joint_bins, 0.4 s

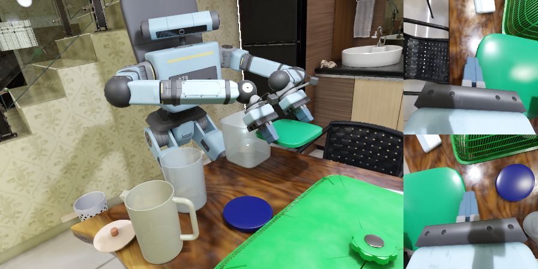R joints 94 28 -100 89 -121 64 68, 751 -132 183, 61 2 -79, 4 -100 1, 0. L joints 73 18 -71 87 -145 85 65, 740 60 183, 66 5 -75, 6 -100 -1, 0. Torso joints 217. Camera 1262 -700 539, -79 48 -39, 57 81 -13

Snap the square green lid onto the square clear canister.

139 143 134 166 130 146 139 1 131 134 134 165 133 160 144 1 128
